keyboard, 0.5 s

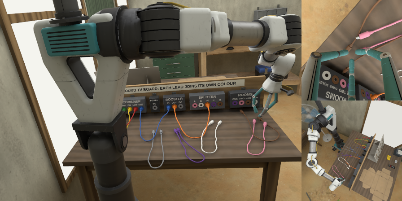R 499 570 1011, -17 96 22, -97 -13 -19, 22, tips 0 -17 200, 16 9 199, -15 9 200. Base. Camera 616, -5 40 92, 99 11 0

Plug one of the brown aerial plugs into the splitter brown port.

> a21 r8 w31 i8 e17 j3 x14 thumb 0 3 -2 index -5 -3 -1 middle 4 -2 -1
